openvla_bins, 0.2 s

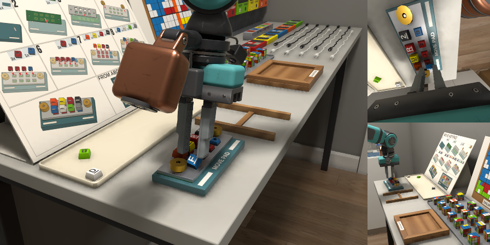R 14 35 522, -9 97 23, 89 18 -43, 20. Camera 293, -1 -92 -40

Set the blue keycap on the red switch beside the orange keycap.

128 125 127 128 128 128 47
